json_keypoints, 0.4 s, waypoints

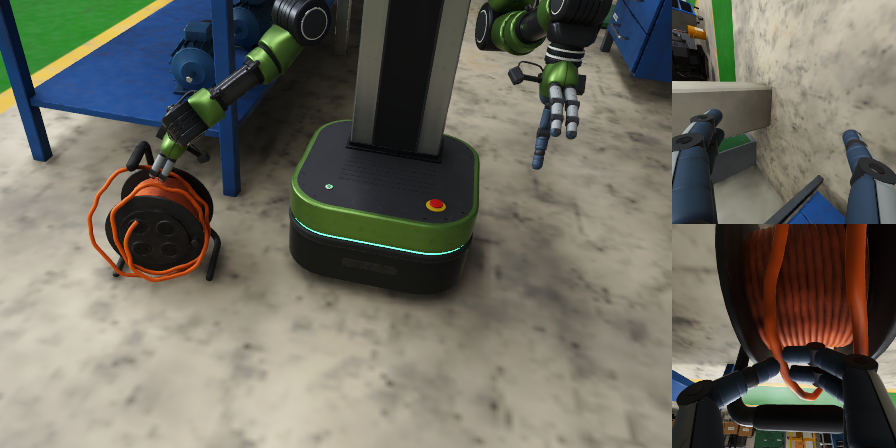R 243 -541 273, -1 -49 -87, 99 13 -8, 4, tips 0 -12 128, 12 7 128, -12 11 130. L 429 279 604, 77 0 -64, -64 0 -77, 126, tips 0 75 145, 12 -74 147, -12 -74 147. Camera 1296 75 1042, -78 -13 -61, -21 98 7
{"right": {"points": [244.1, -482.3, 377.4, 231.1, -542.5, 273.6, 255.2, -539.5, 271.7], "thumb": [0.0, -12.3, 127.5], "index": [11.5, 6.9, 128.2], "middle": [-11.5, 11.5, 130.1]}, "left": {"points": [336.7, 279.3, 681.3, 381.7, 279.3, 548.2, 475.6, 279.4, 660.2], "thumb": [0.0, 75.2, 145.4], "index": [11.5, -74.1, 146.5], "middle": [-11.5, -74.1, 146.5]}}

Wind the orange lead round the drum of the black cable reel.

{"right": {"points": [224.5, -425.8, 367.7, 224.7, -484.0, 262.3, 244.8, -480.2, 262.2], "thumb": [0.0, 5.1, 114.3], "index": [11.5, -6.8, 120.9], "middle": [-11.5, -1.7, 121.6]}, "left": {"points": [336.3, 279.7, 681.4, 381.4, 279.6, 548.3, 475.2, 279.8, 660.3]}}
